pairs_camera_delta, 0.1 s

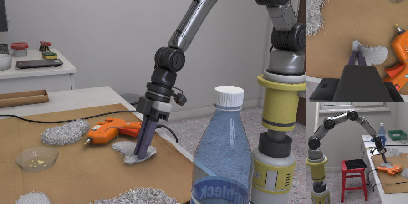R -32 124 737, -30 95 10, -55 -26 79, 8. Camera 367, 0 -95 -31

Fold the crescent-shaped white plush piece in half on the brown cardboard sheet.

position x=+3 y=+3 z=+3 rotation rx=+0.5 ry=+0.2 rz=-0.5 grip=-5
